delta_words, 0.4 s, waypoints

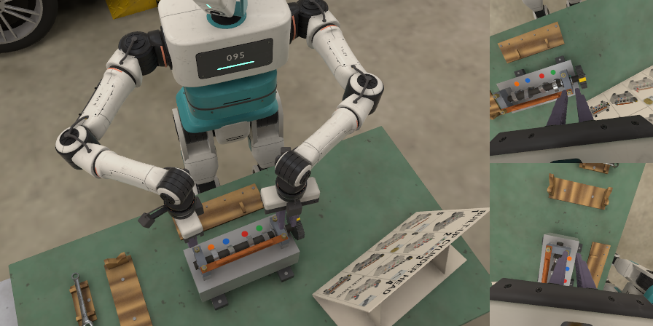R -164 1132 501, 0 100 -1, -43 1 90, 20. L 81 1131 542, 0 100 0, 97 0 24, 20. Base. Camera 1342, -2 84 54, 100 2 0

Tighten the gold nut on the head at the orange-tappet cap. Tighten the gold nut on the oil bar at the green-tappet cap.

R left 63 up 39 away 52 tipaway 0 open 40 L right 27 up 39 away 77 tipaway 0 open 40 B500500500
